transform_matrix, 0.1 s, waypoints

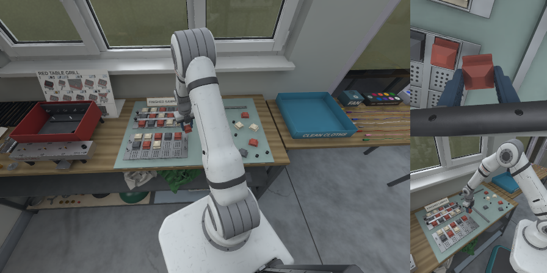R 587 -75 89, 0 -1 -100, -7 -100 1, 39. Base. Head -27 52. Camera -9 116 793, 55 -28 -79, -46 -89 0
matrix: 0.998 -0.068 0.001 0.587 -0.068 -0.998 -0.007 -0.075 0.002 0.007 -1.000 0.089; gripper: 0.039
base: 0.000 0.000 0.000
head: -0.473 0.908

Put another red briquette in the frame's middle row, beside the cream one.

matrix: 0.976 -0.218 0.001 0.583 -0.218 -0.976 -0.007 -0.016 0.002 0.007 -1.000 0.089; gripper: 0.029
head: -0.459 0.903
